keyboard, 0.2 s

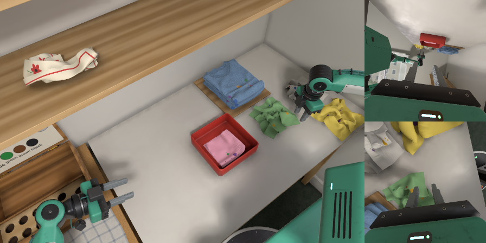R 430 858 622, -1 100 0, 26 0 -97, 34. L -218 730 278, 82 34 46, -50 1 87, 40. Base. Camera 938, -5 81 58, 100 7 0

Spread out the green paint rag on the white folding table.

R> d4 f5 w3 q8
